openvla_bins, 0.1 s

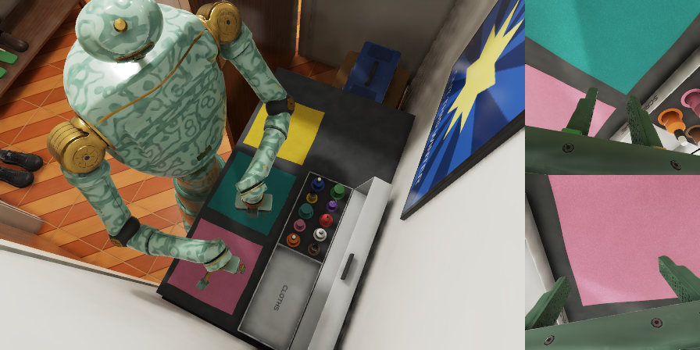R -122 291 1189, 4 36 93, -95 -27 15, 110. L -22 131 1234, 5 47 88, 99 7 -10, 38. Base. Camera 1299, -5 -36 -93

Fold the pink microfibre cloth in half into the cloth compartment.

128 128 128 128 128 128 255 118 134 128 134 131 137 87 128 128 128
